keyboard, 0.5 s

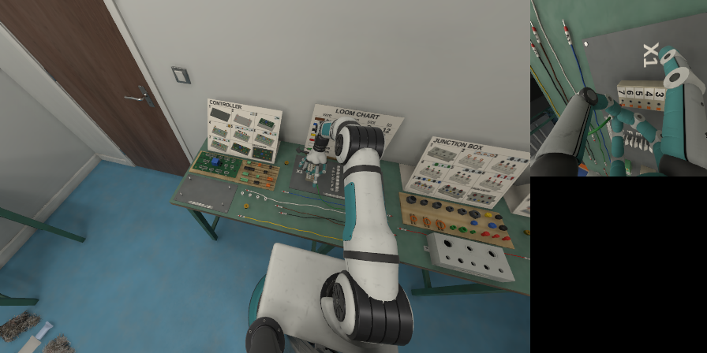R 251 850 574, -8 93 -35, 97 16 21, 1, tips 0 -8 132, 89 -29 145, 3 4 130, -9 9 134, -89 -29 145. Base. Camera 1760, 0 83 55, 100 0 0

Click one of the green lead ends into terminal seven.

> d4 f7 s4 x1
